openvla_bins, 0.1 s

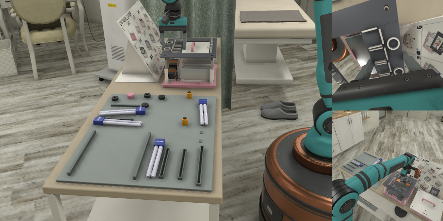R 33 -271 1457, 4 88 48, -99 -3 14, 80. Camera 610, -5 -87 -48

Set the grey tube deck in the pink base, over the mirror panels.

128 130 129 128 128 128 161
